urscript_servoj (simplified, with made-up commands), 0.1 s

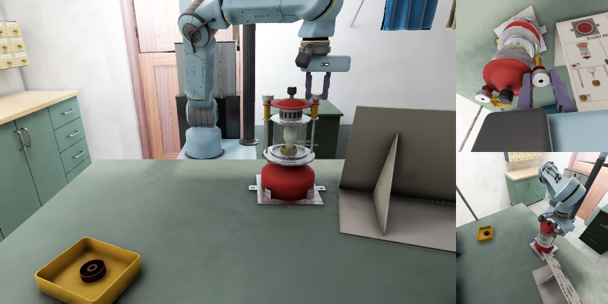R joints -3 36 64 73 -67 108 -139, 477 329 257, 1 0 -100, 21 98 0, 26. Torso joints 391. Base. Camera 1184 180 405, -92 -7 -39, -6 100 -3
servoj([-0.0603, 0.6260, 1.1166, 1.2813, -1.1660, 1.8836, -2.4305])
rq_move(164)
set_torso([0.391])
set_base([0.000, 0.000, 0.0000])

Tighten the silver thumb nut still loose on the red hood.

servoj([-0.0585, 0.6253, 1.1174, 1.2829, -1.1645, 1.8820, -2.4277])
rq_move(196)
set_base([0.000, 0.000, -0.0001])
